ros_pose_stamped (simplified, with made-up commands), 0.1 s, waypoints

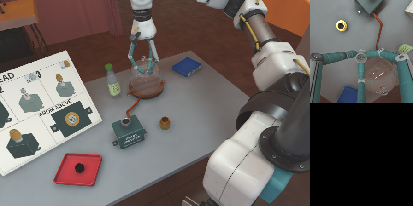R 490 -120 245, 0 -1 -100, 100 -4 0, 21, tips 0 -18 199, 14 8 199, -14 8 199. Base. Camera 3 272 688, 53 -46 -71, -68 -73 -4
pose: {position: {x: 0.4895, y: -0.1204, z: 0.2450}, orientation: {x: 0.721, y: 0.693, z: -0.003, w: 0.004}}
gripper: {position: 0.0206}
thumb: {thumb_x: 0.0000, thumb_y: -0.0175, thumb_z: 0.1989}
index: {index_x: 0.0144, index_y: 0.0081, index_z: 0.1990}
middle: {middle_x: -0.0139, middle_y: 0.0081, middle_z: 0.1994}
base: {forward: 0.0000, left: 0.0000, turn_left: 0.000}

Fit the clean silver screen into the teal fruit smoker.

pose: {position: {x: 0.4649, y: -0.0151, z: 0.2050}, orientation: {x: 0.664, y: 0.748, z: -0.001, w: 0.000}}
gripper: {position: 0.0056}
thumb: {thumb_x: 0.0000, thumb_y: -0.0118, thumb_z: 0.1977}
index: {index_x: 0.0055, index_y: 0.0030, index_z: 0.1959}
middle: {middle_x: -0.0044, middle_y: 0.0025, middle_z: 0.1962}
base: {forward: -0.0001, left: 0.0002, turn_left: 0.001}
